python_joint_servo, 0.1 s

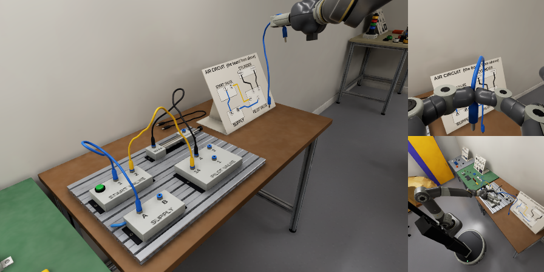R joints 46 -3 25 131 68 -39 58, 559 -335 473, 60 -75 -26, -78 -63 0, 0, tips 0 -13 158, 30 95 176, 0 7 161, -30 95 176. Torso joints 780. Base. Camera 445 615 590, 33 -80 -50, -92 -38 -1
arm.servo_j([0.811, -0.057, 0.434, 2.281, 1.182, -0.687, 1.005])
arm.gripper.move(0.000)
arm.move_thumb(0.000, -0.013, 0.158)
arm.move_index(0.030, 0.095, 0.176)
arm.move_middle(0.000, 0.007, 0.161)
arm.move_ring(-0.030, 0.095, 0.176)
torso.move(0.780)
base.move(0.000, 0.000, 0.000)

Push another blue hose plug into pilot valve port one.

arm.servo_j([0.738, -0.013, 0.499, 2.315, 1.253, -0.854, 1.088])
arm.move_thumb(0.000, 0.001, 0.149)
arm.move_middle(0.000, -0.017, 0.144)
